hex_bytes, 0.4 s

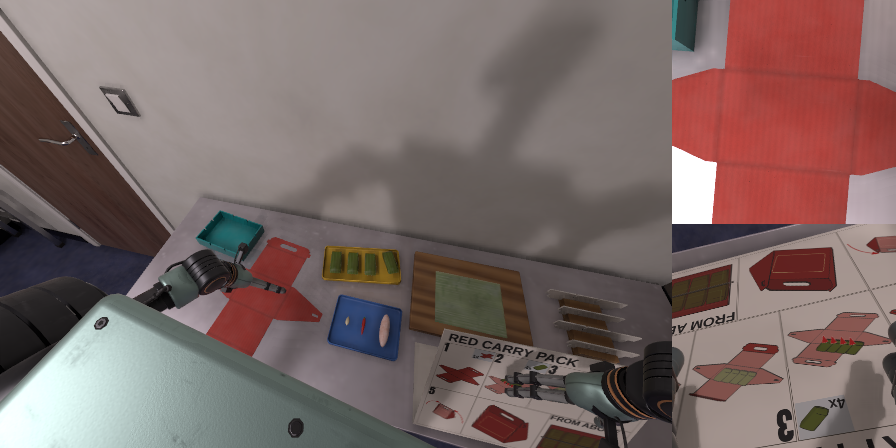R 401 590 42, 0 100 0, -92 0 38, 126, tips 0 -75 146, 12 74 147, -12 74 147. L -242 711 351, 10 91 39, 94 5 -35, 126, tips 0 102 126, 12 -102 129, -12 -102 129. Base. Camera 1624, 0 79 61, 100 0 0

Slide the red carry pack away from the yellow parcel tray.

80080080080080080000080080080080080080080080080076B80A93C7BC7B9840000800800800800800800800800800800800800
